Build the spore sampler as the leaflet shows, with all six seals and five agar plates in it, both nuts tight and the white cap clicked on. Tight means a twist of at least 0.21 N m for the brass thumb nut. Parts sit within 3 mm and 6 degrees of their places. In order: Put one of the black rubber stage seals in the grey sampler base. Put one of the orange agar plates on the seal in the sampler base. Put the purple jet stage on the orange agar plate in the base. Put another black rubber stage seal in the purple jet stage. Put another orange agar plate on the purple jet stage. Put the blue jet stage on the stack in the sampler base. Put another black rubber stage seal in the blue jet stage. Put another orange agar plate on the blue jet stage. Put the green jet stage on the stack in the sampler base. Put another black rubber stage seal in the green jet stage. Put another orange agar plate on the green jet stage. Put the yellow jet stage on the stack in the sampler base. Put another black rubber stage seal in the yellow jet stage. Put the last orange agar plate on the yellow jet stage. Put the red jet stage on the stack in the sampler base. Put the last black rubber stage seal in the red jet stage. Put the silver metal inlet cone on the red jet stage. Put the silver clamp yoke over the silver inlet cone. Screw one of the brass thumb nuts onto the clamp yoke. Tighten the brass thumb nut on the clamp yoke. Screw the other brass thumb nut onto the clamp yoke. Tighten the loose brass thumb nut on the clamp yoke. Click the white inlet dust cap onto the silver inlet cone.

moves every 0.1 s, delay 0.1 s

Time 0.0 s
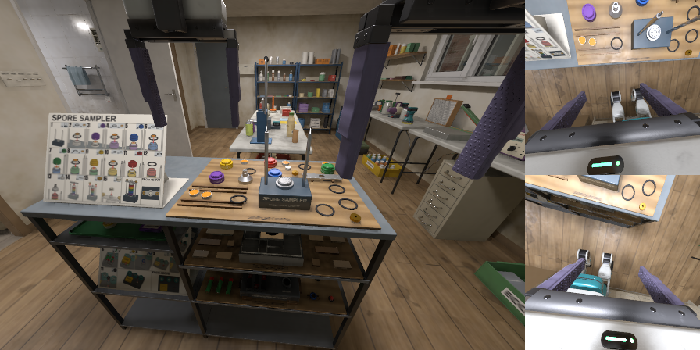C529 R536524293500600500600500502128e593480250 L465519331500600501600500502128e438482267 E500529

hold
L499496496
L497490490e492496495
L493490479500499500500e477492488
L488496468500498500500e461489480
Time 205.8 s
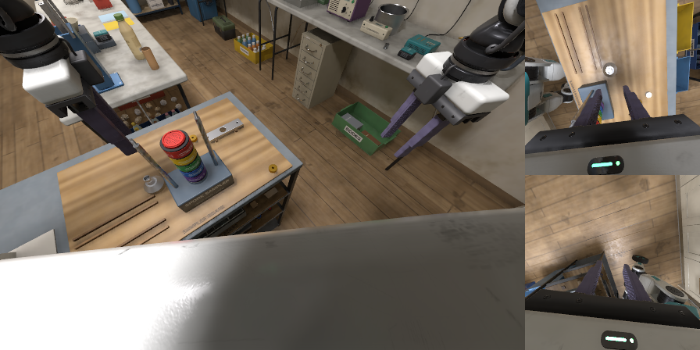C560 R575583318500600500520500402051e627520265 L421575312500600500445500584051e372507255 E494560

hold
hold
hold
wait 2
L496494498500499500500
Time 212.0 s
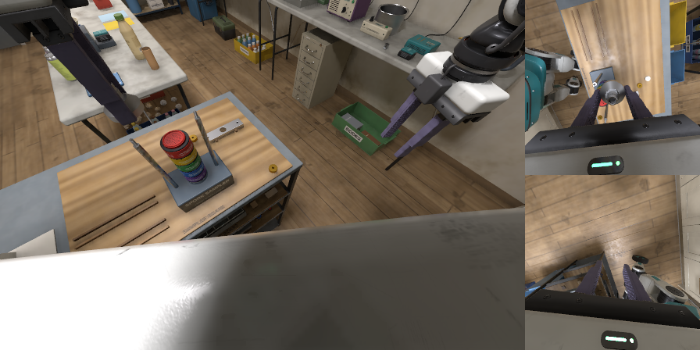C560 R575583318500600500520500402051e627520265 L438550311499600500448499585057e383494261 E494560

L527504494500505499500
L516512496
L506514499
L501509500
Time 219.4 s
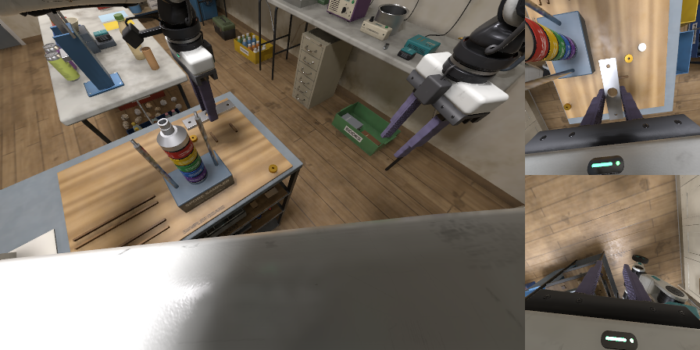C560 R575583318500600500520500402051e627520265 L458583346500600501440499580036e410509290 E494560

L495454472
L495454472
L495455472e489476481
L494456470
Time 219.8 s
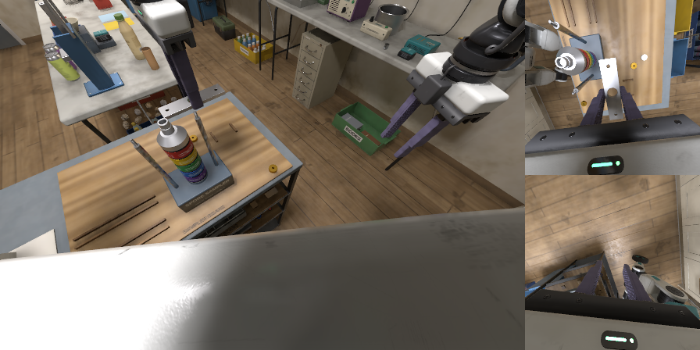C560 R575583318500600500520500402051e627521265 L456563334500600501440499580036e402498281 E494560

L494457468
L493465466
L493474464
L494488466
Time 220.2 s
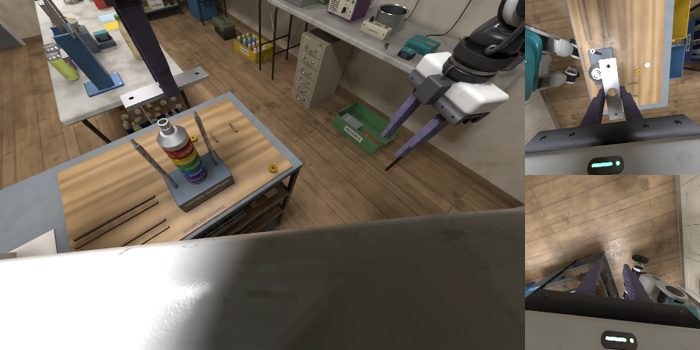C560 R575583318500600500520500402051e627520265 L453548321500600501440499580036e396490272 E494560

L494501470
L496511481e490501491
L499514492
L500509498
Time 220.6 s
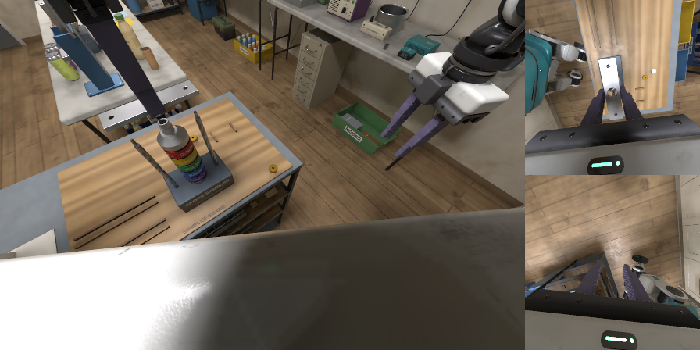C560 R575583318500600500520500402051e627521265 L451547309500600501440499580036e390489265 E494560

L500503500
hold
hold
hold
L500508500
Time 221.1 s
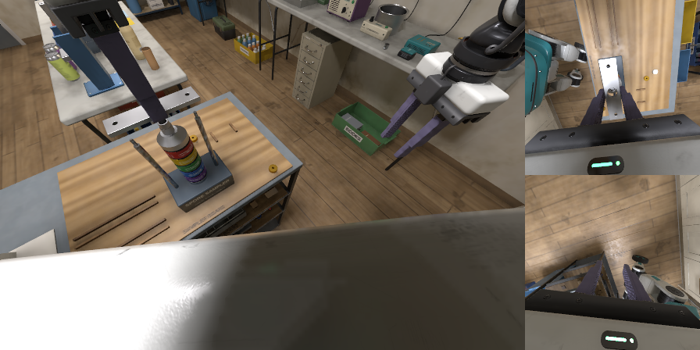C560 R575583318500600500520500402051e627520265 L451549308500600500440500580036e389489265 E494560

L500516500
L500516500
L501512500
L500510500
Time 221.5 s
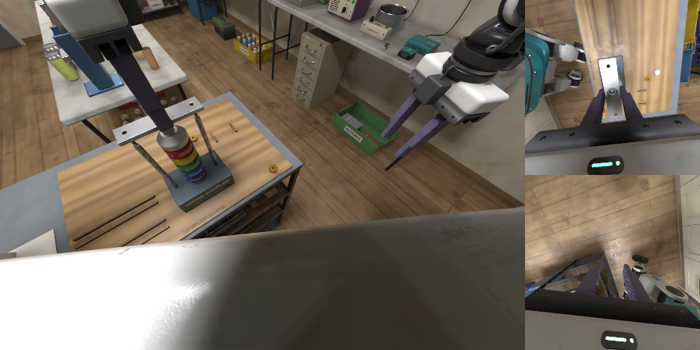C560 R575583318500600500520500402051e627520265 L451555308500600500440500580036e389491266 E494560

L500510500
L500510500
L500509500
L500505500
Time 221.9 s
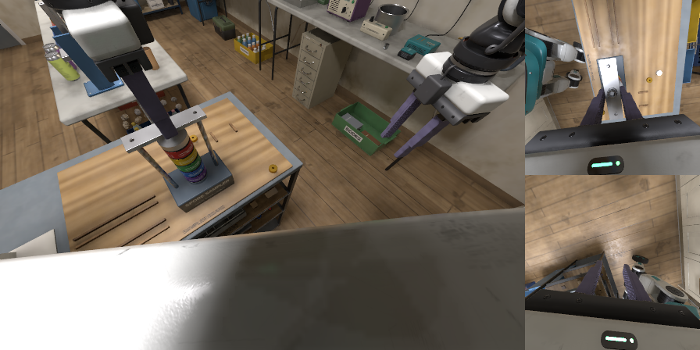C560 R575583318500600500520500402051e627520265 L451559308500600500440500580036e388493267 E494560

hold
hold
L500501500500500500514
hold
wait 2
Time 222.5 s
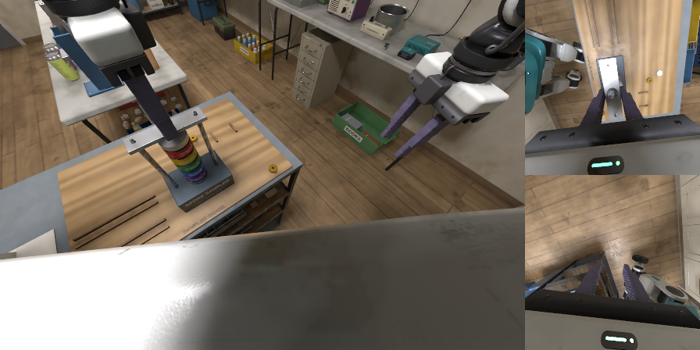C560 R575583318500600500520500402051e627520265 L451560308500600500440500580039e388494267 E494560

hold
hold
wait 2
L501488500500499500500
L502477502500496500500
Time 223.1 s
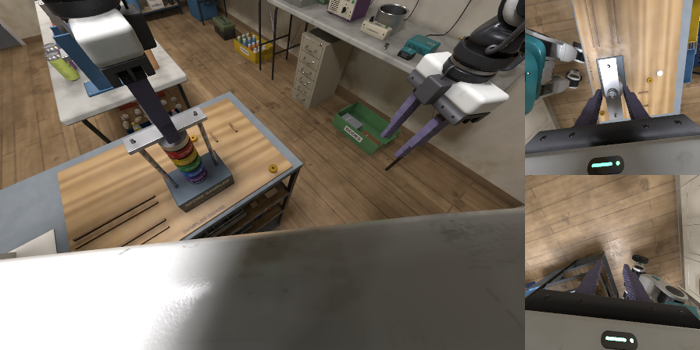C560 R575583318500600500520500402051e627520265 L451560308500600500440500580050e388494267 E494560

L503475510500488500500e511486499
L503480519500480500500
L499491530500477500500
L493504538500477500492
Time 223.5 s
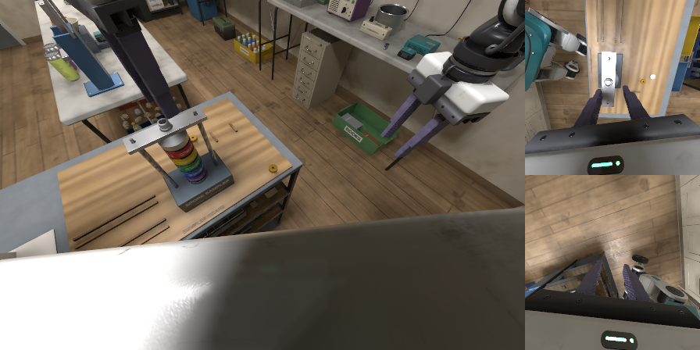C560 R575583318500600500520500402051e627520265 L452550314500600500424500565050e392489267 E494560

L488519541500474501500
L486531539500471501500
L486540534501469500500
L486545530502468500500e503515512
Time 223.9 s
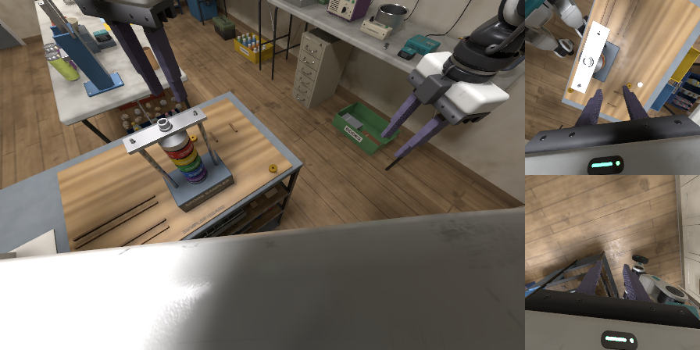C560 R575583318500600500520500402051e627520265 L447560332500600499404500528042e397492274 E494560

L486548526501469500500e504516512
L487549523501470500500
L487551521501471500500
L487551520501472500500
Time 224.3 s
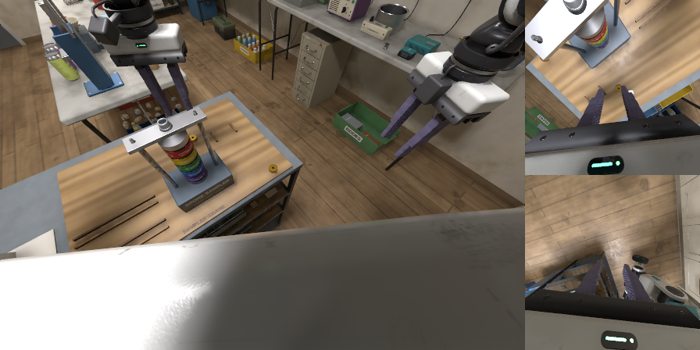C560 R575583318500600500520500402051e627520265 L440581343500600499402500481042e399500281 E494560

L489549518501473500500
L491545516501476501500
L493535510501485501500
L496524505501493500500
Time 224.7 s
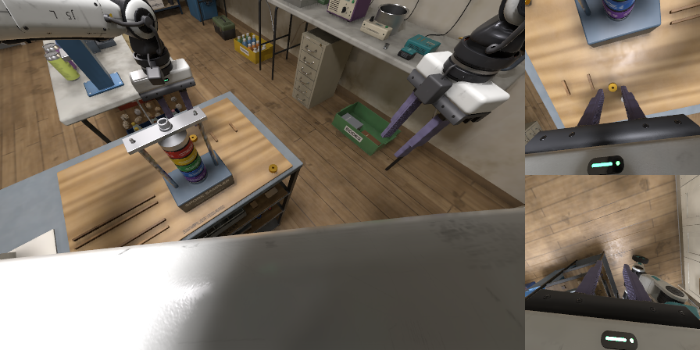C560 R575583318500600500520500402051e627520265 L436602350500600499416499445042e402511286 E494560

L499511502501497500500
L500503500
hold
hold
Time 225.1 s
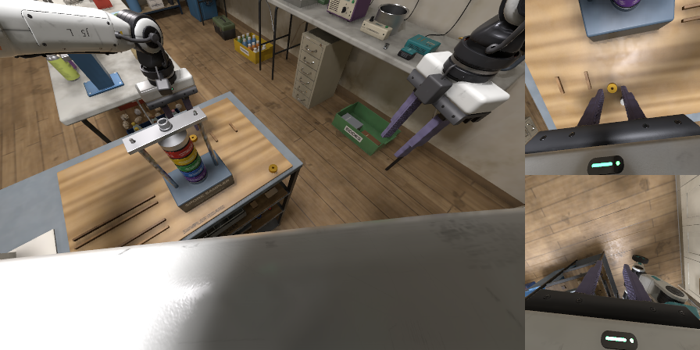C560 R575583318500600500520500402051e627520265 L435606351500600500419499442042e403514288 E494560

hold
L500506501
L500512502
L500517501
L500518500
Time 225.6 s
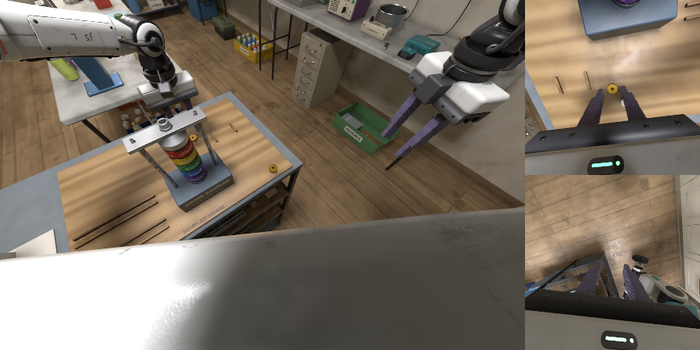C560 R575583318500600500520500402051e627520265 L435609351500600500418500442042e403515288 E494560

L500513500
L500508500e497509500
L500504500
hold
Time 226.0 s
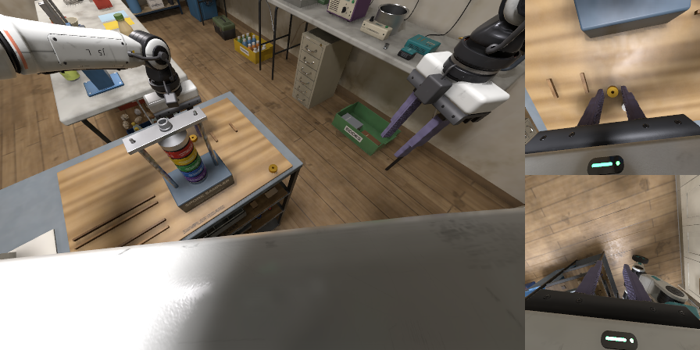C560 R575583318500600500520500402051e627520265 L435615351500600500418499442042e403520289 E494560

hold
L500500500500500500480
L500500500
hold
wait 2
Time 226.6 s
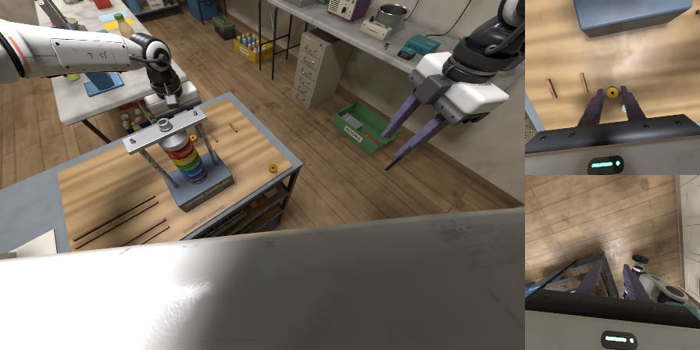C560 R575583318500600500520500402051e627520265 L435615351500600500418499442042e403520289 E494560

hold
hold
L500500500500500500493
L500500500500500500504
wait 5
L500490499
L500479496500499500500
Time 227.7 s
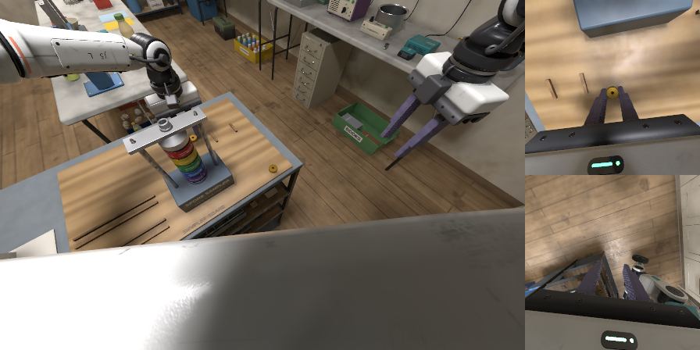C560 R575583318500600500520500402051e627520265 L435615351499600500418499442027e403520289 E494560

L501467490500497500500
L501459484500495500500
L501454481500493500500
L501454479499493500500
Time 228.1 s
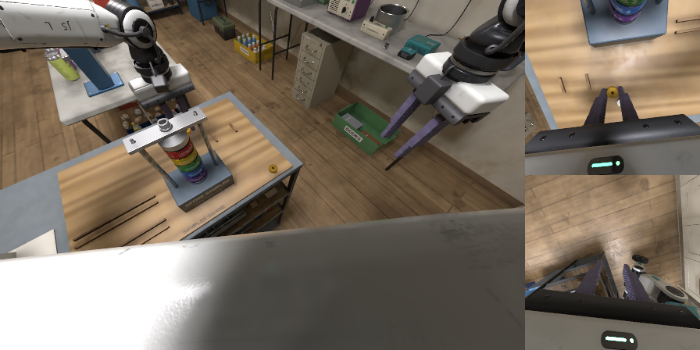C560 R575583318500600500520500402051e627520265 L435602347499600501421500439027e399512285 E494560

L501454479499493500500
L501454479499492500500
L501453478499491500500e494475481
L501454478499490500500e496475481
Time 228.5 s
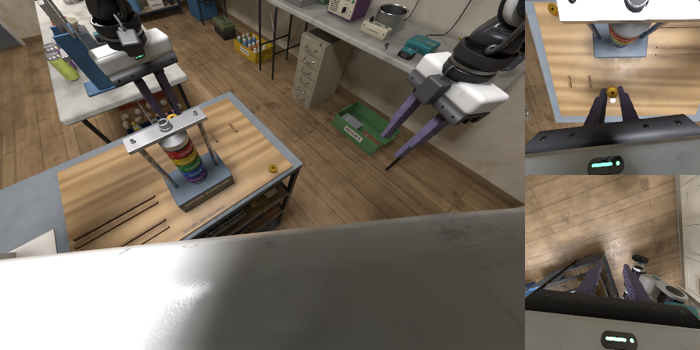C560 R575583318500600500520500402051e627520265 L436579337500600501430500429027e394500277 E494560

L501454478499490500500e496478482
L501454478499490500500e497479482
L501455477499491500500
L502455476499491500500
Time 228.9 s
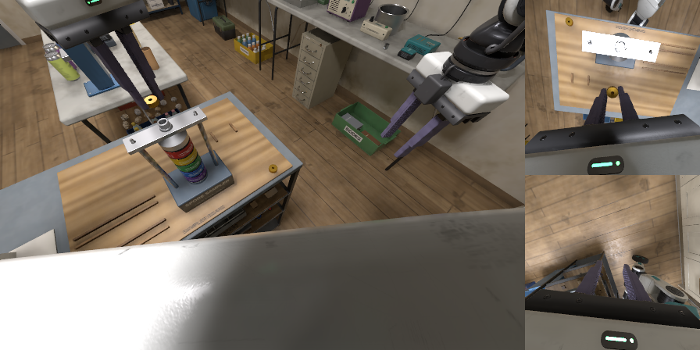C560 R575583318500600500520500402051e627520265 L437558327500600501442500419027e391490268 E494560

L502459471499491500500
L502463466499491500500
L502470462499491500500
L502479460499491500500
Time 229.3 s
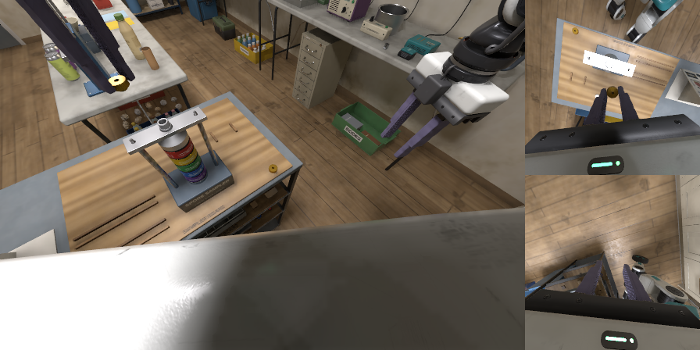C560 R575583318500600500520500402051e627520265 L438540313500600501454500411027e389483258 E494560

L502492466499493500500e492494478
L502504475499495500500
L501512486
L500514494
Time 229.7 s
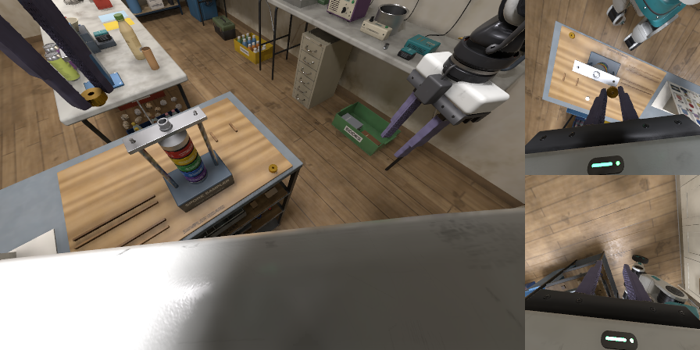C560 R575583318500600500520500402051e627520265 L439538300500600500462500407027e385480248 E494560

L500509499
L500503500
hold
hold
hold
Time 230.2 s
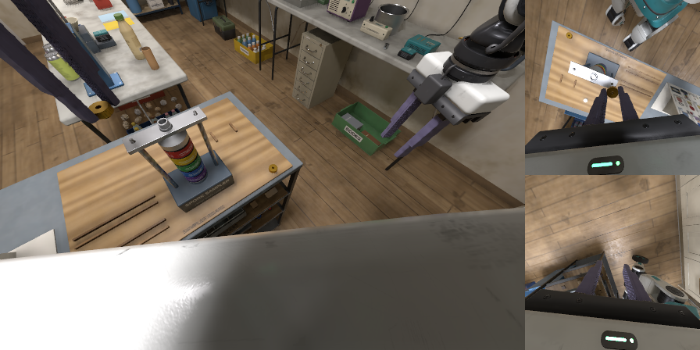C560 R575583318500600500520500402051e627520265 L439541299500600500462500407027e384481248 E494560

L500507500
L500516500
L500523501
L500525501
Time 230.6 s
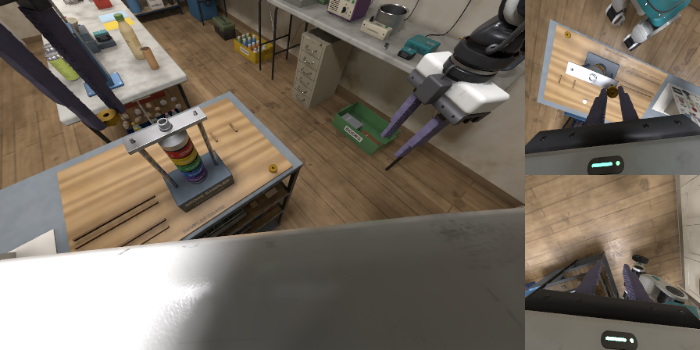C560 R575583318500600500520500402051e627520265 L439546299500600500462500407027e383483249 E494560

L501521500
L500514500
L500509500
L500506500
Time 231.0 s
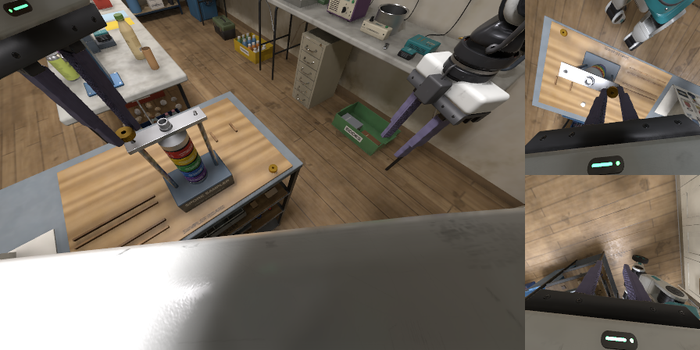C560 R575583318500600500520500402051e627520265 L439555299500600500462499407027e382485250 E494560

L500503500
hold
hold
L500501500500523500500e498503502
L500502500500546500500
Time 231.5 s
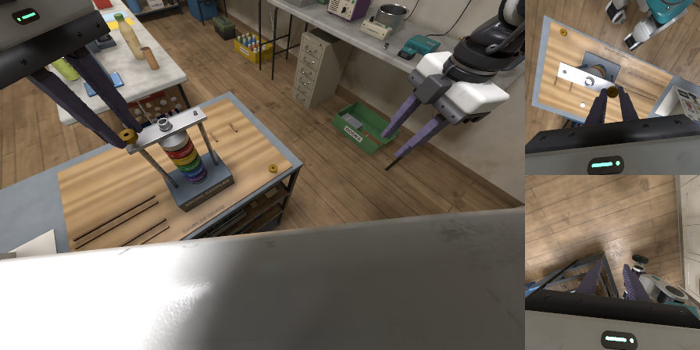C560 R575583318500600500520500402051e627520265 L439555299500600500462500407027e382486251 E494560

L500502500500554500500
L500502500500554500500e495511505
L500502500500554500500
L500502500499555500500
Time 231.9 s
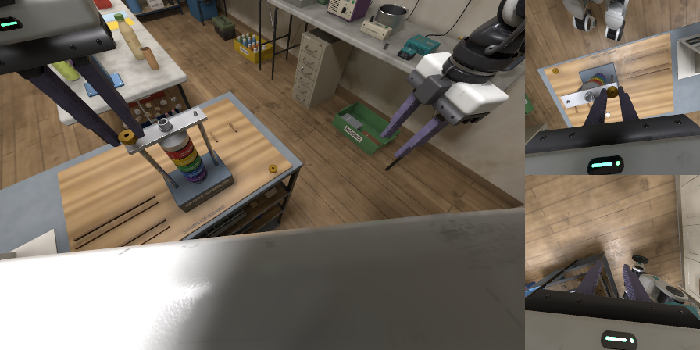C560 R575583318500600500520500402051e627520265 L439556299499600500409500459027e380490253 E494560

L499502500499555500500e496511505
L499502500500555499500
L499502500500555500500
L499502501500555500500e498508505
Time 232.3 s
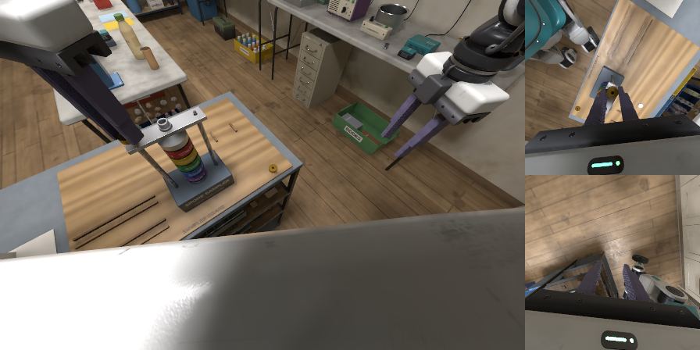C560 R575583318500600500520500402051e627520265 L439556299500600500408500540027e378495255 E494560

L499502501499554500500
L499502501500554500500
L499501501500555500500
L499501501500555500500e499508504
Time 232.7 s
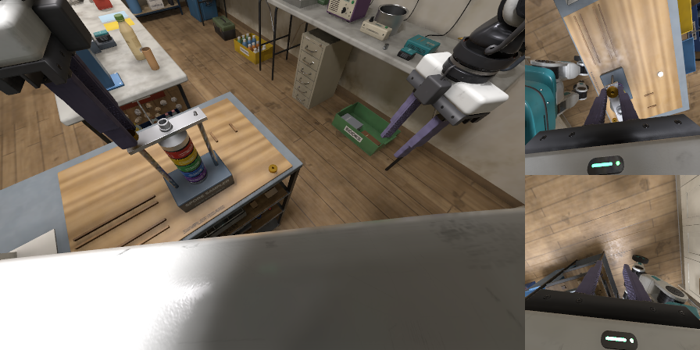C560 R575583318500600500520500402051e627521265 L439556299500600500468500595027e377499258 E494560

L499502501500554500500
L499502501500554500500
L499502501500555500500e499508504
L499502501500555500500
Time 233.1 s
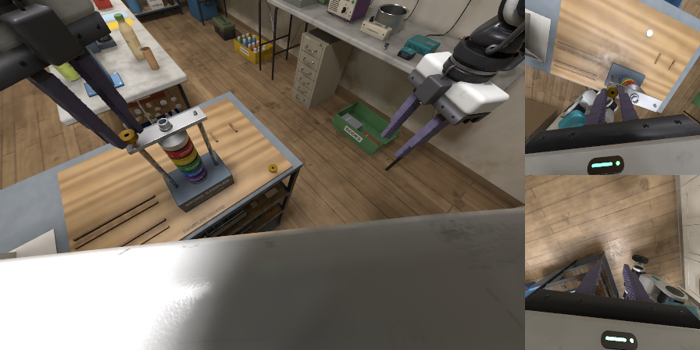C560 R575583318500600500520500402051e627521265 L439556299501600500549500587027e376503260 E494560

L499502501500554500500
L499502501500554500500e500507504
L499502501501555500500
L499502501501555500500
